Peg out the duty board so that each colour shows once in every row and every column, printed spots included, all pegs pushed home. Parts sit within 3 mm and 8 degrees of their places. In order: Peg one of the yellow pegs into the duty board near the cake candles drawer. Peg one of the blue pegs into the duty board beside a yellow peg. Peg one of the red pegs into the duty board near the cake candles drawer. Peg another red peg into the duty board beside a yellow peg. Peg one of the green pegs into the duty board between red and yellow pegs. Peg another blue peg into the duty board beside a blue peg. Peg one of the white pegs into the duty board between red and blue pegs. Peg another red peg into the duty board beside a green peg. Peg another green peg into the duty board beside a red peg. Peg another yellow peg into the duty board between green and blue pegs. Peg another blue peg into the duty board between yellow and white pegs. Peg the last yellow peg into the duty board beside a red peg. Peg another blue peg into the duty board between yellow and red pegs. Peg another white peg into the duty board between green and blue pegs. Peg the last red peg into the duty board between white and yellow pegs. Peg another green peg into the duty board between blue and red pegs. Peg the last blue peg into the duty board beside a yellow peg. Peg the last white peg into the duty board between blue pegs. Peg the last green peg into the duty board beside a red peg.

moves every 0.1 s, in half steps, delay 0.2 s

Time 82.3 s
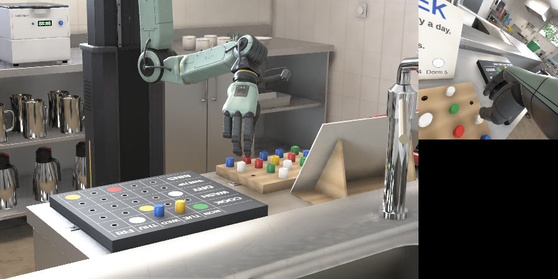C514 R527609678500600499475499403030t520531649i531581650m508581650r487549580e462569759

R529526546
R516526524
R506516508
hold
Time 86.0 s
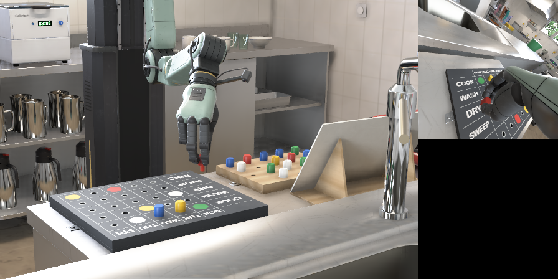C514 R495605634501600501475501403012t520541648i530572650m508572649r487551568e467567741

R438502412
R438502412
R438500412
R438498412
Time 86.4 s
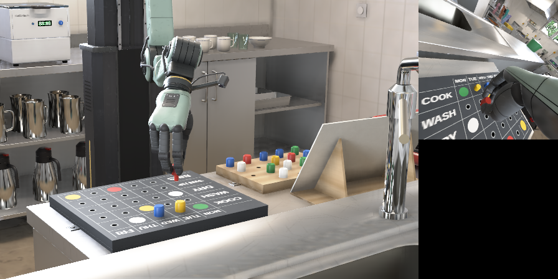C514 R481605615500600501475501403012t520541648i530572650m508572649r487551568e467563725

R438500412
R438504412
R442508415
R449520425
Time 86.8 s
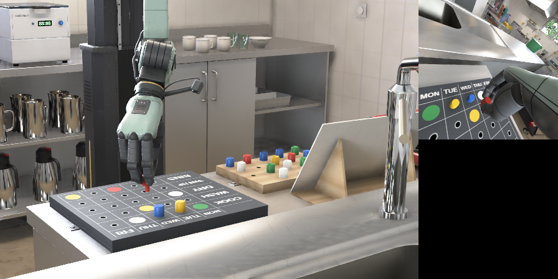C514 R467605595500600501475501403012t520541648i530572650m508572649r487551568e463555708

R458534440
R477538465
R491532486
R502520499
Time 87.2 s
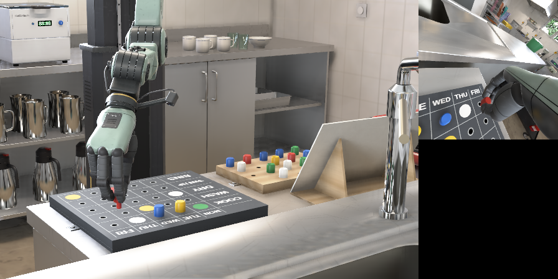C514 R456611580500600501475501403012t520541648i530572650m508572649r487551568e459546695

hold
hold
hold
R501504502498500501500
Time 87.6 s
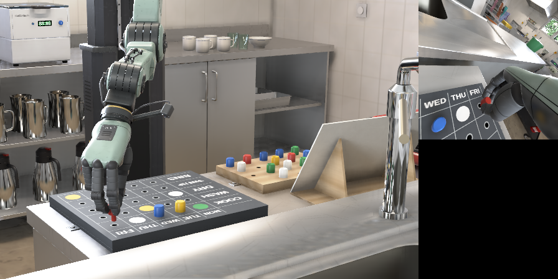C514 R456614579500600500475500403012t520541648i530572650m508572649r487551568e459546695

R501508502496500500500
R503512501
R503514501
R501512502
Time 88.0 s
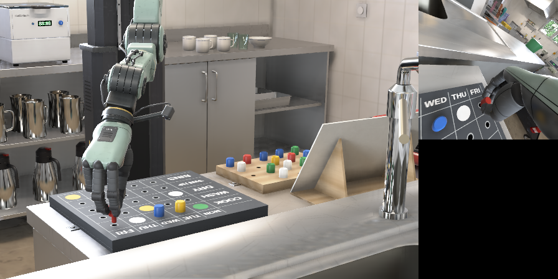C514 R456616580500600498475498403012t520541648i530572650m508572649r487551568e460547696

hold
R500500500t502516495i499490497m500492497
Rt502515495i499491497m500493497
hold
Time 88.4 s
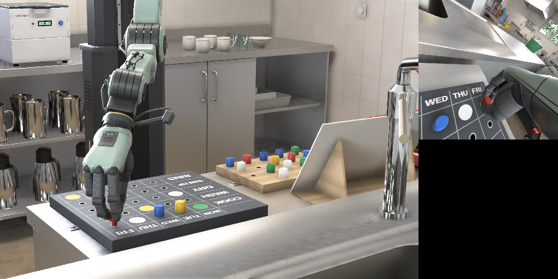C514 R456618580500600498475498403012t520541648i530572650m508572649r487551568e460547696

Rt502512496i498492497m500494497
R500504500
R500512500
R500516500i499493498m500495498
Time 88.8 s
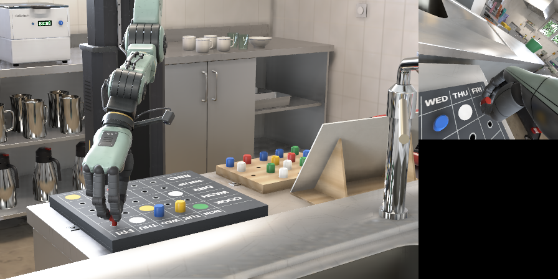C514 R456618580500600498475498403012t520540648i531572650m508572649r487551568e460547696

R500516500
R500510500t501507498i499496499m500497499
R501502502t500499500i499500500m500499500
R501500502i500501500m500501500
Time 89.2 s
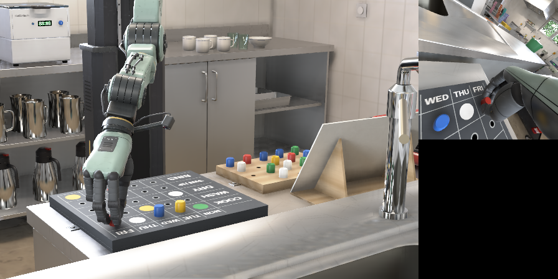C514 R456621579500600498475498403012t520540648i531571650m508572649r487551568e460546695

Rt500499500
R500496500i500501500m500501500
R501488502t500499500i500501500m500501500
R500478500t500495500i500506500m500506500r500500501
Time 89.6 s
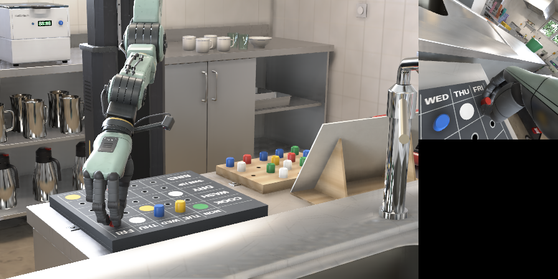C514 R456620580500600498475498403016t520538648i531573650m508573649r487551568e460546696

R502468499t500493500i500508499m500508500r500498505
R508462512i500506500r500499506
R522462536t500498500m500503500r500499506
R536470563t500500501r500499506
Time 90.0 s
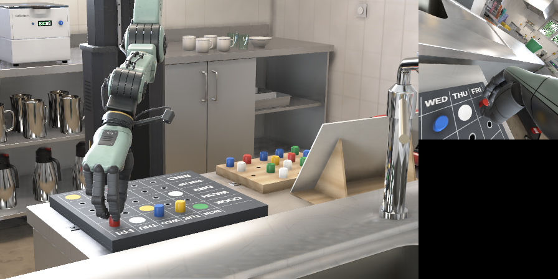C514 R456615580500600498475498403028t519533648i531580649m508580649r487550571e460548698

R547482582r500499505
R553494592503500501500r500499504
R553500594m500500501
R555504593
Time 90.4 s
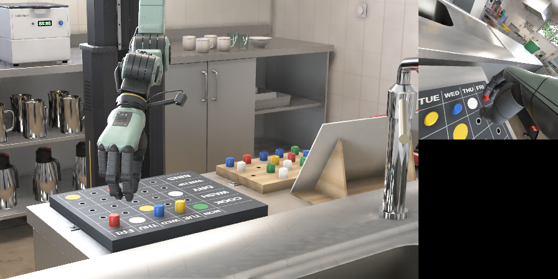C514 R465609594500600497475497403030t519532649i531581650m508581649r487549578e463559715

R555504593
R555502593
R555500593
R555502593
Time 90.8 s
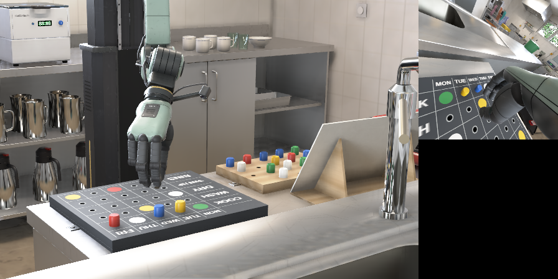C514 R477609615500600497475497403030t519532649i531581650m508581650r487548579e466566733

R553502594
R553502594504500498500
R556502595
R555502593
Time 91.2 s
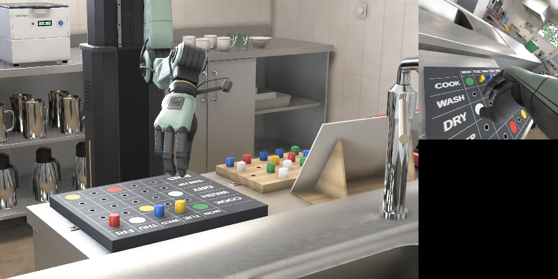C514 R489609636500600498475498403030t519532649i531581650m508581650r487548579e464569749

R555502593
R555502593
R555502593
R555502593504500500500
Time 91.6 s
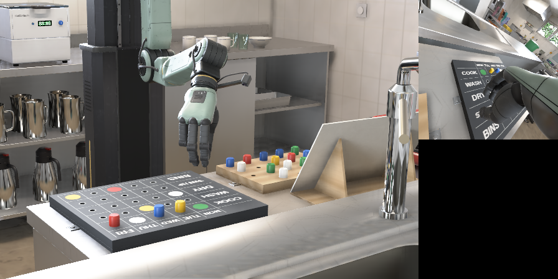C514 R501609657500600498475498403030t519532649i531581650m508581650r487548579e460569761

R555502593
R555502593
R556504595
R553508588
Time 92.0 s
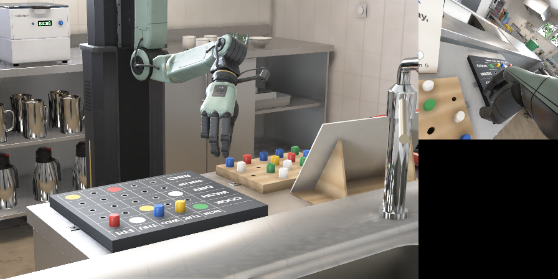C514 R514609677499600499474499403030t519532649i531581650m508581650r487548579e454569765

R547516580
R535524561
R522526536
R510522517
